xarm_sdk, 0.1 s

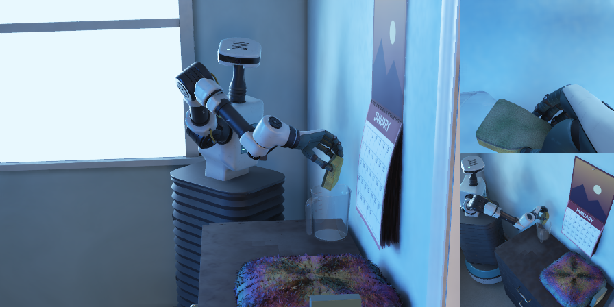R 616 -205 1099, 71 32 -63, -22 95 23, 39, tips 15 16 125, 21 71 126, 4 68 126, -12 63 122, -28 63 110. Camera 1654 -1702 1605, -67 69 -25, 72 69 -3
arm.set_servo_cartesian([615.9, -204.6, 1098.9, 160.0, 48.2, 178.0])
arm.set_gripper_position(342)
arm.move_thumb(15.4, 15.8, 125.0)
arm.move_index(21.4, 70.6, 126.0)
arm.move_middle(4.0, 68.3, 126.3)
arm.move_ring(-12.5, 62.9, 121.9)
arm.move_little(-27.9, 63.4, 109.7)

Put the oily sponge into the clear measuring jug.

arm.set_servo_cartesian([615.4, -204.9, 1066.1, 160.0, 48.2, 177.9])
arm.set_gripper_position(398)
arm.move_thumb(15.4, 15.8, 124.0)
arm.move_index(21.4, 77.6, 125.0)
arm.move_middle(4.0, 77.3, 125.3)
arm.move_ring(-12.5, 77.9, 121.9)
arm.move_little(-27.9, 78.4, 109.7)
